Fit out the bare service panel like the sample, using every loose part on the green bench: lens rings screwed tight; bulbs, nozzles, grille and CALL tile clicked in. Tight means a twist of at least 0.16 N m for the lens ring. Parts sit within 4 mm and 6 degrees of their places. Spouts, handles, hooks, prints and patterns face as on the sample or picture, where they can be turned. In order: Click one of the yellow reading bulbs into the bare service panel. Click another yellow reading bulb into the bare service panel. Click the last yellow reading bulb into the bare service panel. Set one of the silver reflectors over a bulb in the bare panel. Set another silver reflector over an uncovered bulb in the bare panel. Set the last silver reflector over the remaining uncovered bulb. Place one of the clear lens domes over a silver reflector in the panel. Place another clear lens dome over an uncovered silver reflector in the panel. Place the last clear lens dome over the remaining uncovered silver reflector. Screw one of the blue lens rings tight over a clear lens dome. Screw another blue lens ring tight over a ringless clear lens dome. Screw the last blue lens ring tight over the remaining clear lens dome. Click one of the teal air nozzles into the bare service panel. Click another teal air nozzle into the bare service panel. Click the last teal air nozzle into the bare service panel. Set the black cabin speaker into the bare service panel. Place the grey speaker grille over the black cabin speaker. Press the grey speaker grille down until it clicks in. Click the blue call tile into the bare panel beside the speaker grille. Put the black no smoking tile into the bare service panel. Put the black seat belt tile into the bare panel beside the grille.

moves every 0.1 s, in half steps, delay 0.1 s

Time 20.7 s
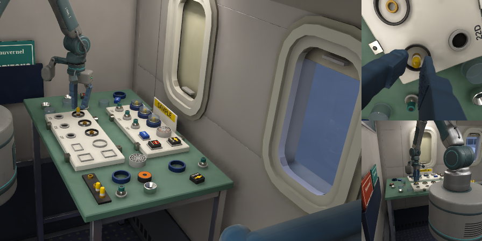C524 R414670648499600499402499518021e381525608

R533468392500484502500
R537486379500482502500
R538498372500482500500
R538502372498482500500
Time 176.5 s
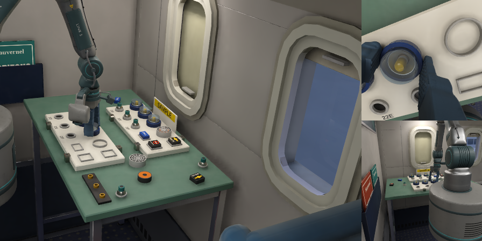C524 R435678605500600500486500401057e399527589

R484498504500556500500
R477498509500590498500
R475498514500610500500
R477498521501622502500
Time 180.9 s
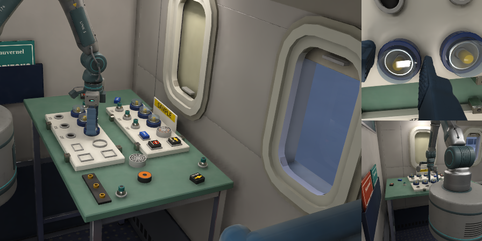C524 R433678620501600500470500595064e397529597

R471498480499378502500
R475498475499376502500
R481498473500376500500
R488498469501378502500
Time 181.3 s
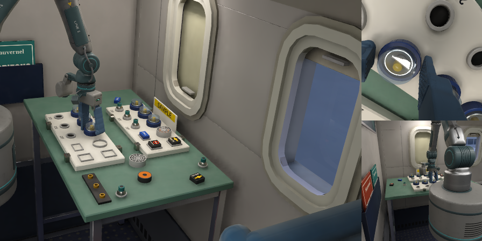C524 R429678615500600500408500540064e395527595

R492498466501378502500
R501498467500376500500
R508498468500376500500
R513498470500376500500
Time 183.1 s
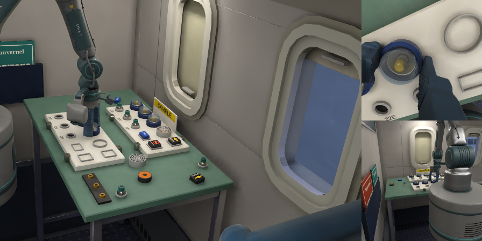C524 R433679605500600500469500405057e398527590

R478498516500612500500
R478498523501624502500
R483498527501626502500
R489498530502626501500
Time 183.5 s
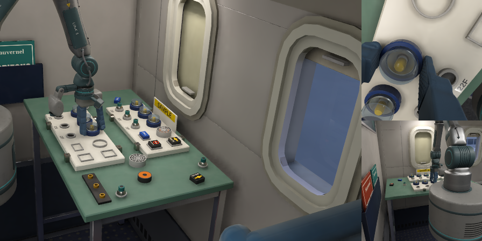C524 R429679609501600499410500456057e396527592

R494498530502626501500
R501498529504628501500
R507498528504628500500
R513498526504626499500
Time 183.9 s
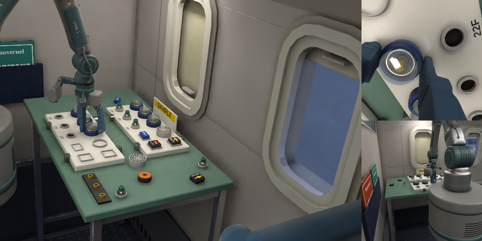C524 R429679615500600499409500541057e396528596

R519498522502626499500
R525498517502626499500
R528498511501626498500
R529498504499626497500
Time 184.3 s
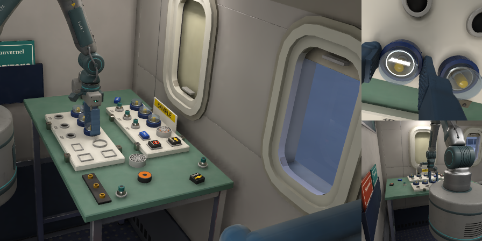C524 R434679619499600500473500596057e398529597

R530498498499626498500
R529498492498624498500
R526498486498624498500
R522498480497626497500
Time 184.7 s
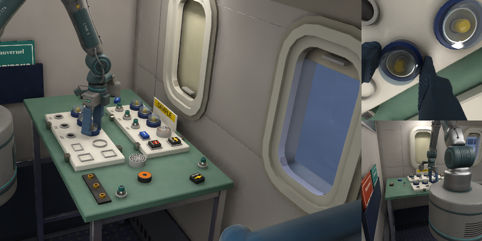C524 R440679618499600501556500583057e401531596

R518498476496626498500
R512498473497624500500
R505498473497622501500
R500498475497604501500
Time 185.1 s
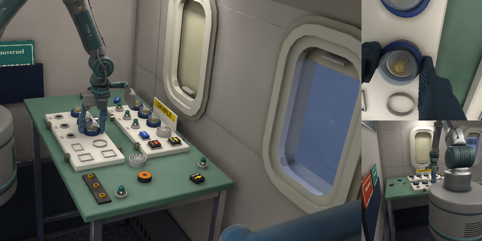C524 R443679613500600501599500511057e402531593

R496498481498580502500
R495496490498544500500
R497496496498518500500
hold
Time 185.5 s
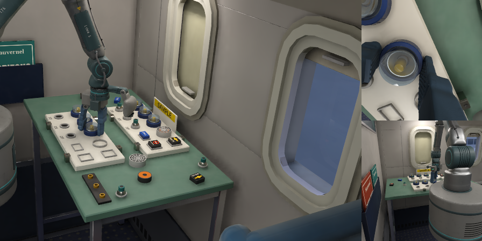C524 R443679610500600500596500474057e402530591

hold
R499496502500500500510
R499496502500500500507
hold
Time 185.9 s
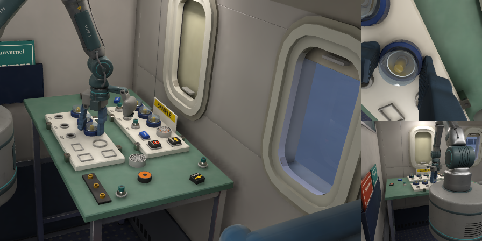C524 R443679610501600500596499473067e402530592

hold
R498498501501494502500
R502498506501472502500
R503498512500446500500
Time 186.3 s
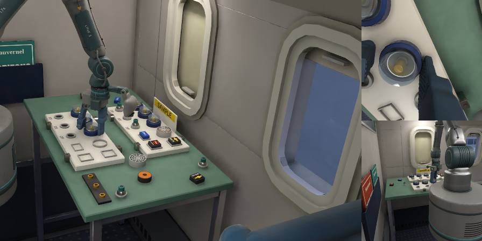C524 R443679611500600500598500480064e402531592

R502498520500414498500
R496498526500392500500
R488498529500380500500
R482498528502376501500
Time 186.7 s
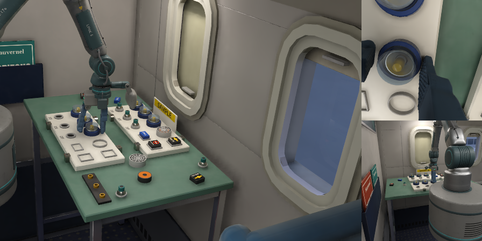C524 R443679616500600499589500546064e402531595

R476498524502376501500
R473498519502378501500
R469498511502378499500
R467496505502378499500
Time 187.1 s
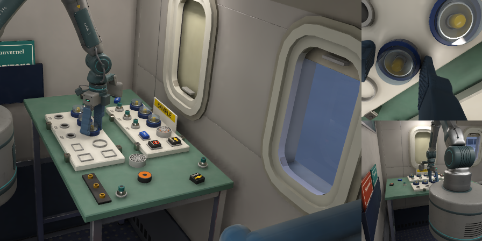C524 R438679620500600500523500597064e399530597

R464496496500376502500
R468498491500376502500
R471498484500376500500
R472498479500378500500
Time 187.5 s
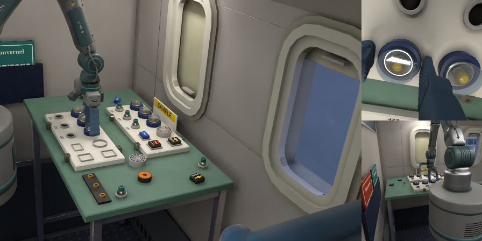C524 R431679619500600500441500581064e396528597

R477498474500378500500
R483498469500378503500
R493498467501376502500
R498498467500376500500
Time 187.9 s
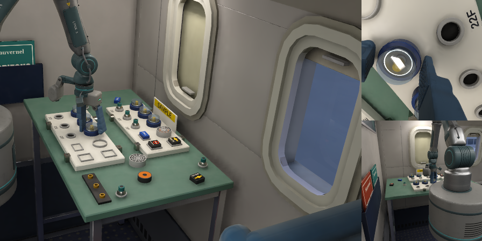C524 R428679613500600500400500510064e396527594

R505498467500376500500
R510498469500376500500
R516498472500376500500
R519498477498380499500
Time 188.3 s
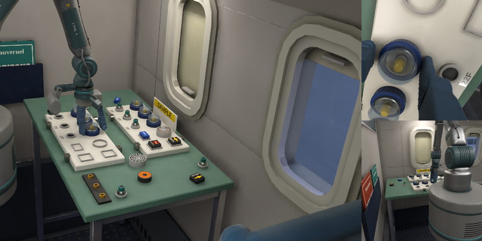C524 R430679607500600501428500431064e397527590

R521498484499398499500
R518498490499420498496
R514498498500446500500
R509498501500464500488
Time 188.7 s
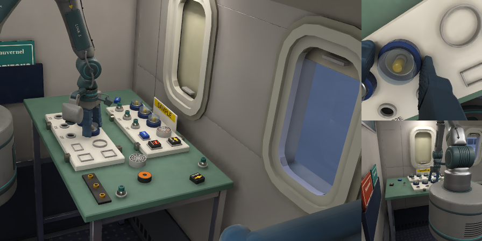C524 R434679605500600500478500402060e399528589

R505498503500482500500
hold
hold
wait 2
R492498503500526498500
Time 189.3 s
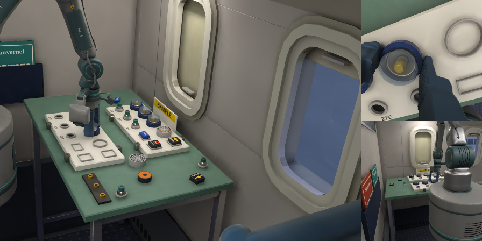C524 R435679605500600500487500401057e399528589

R485498506500556498500
R477498510500590500500
R476498516501610502500
R478498522501620502500
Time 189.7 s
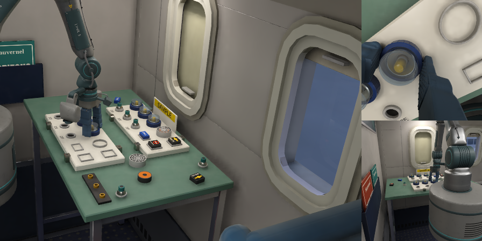C524 R432679606501600500446500416057e398527591

R481498525501622502500
R488498529502624501500
R493498530502624501500
R502498532502624501500
